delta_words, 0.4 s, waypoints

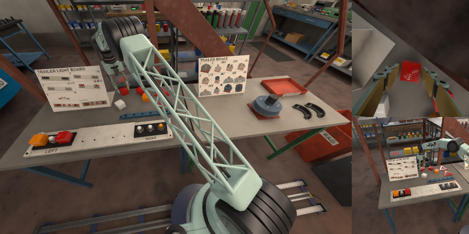R -456 623 829, 0 100 1, 79 -1 62, 69. Base. Camera 675, 0 77 63, 100 0 0

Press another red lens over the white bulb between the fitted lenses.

R down 4 tipaway 0 close 21 B500500500
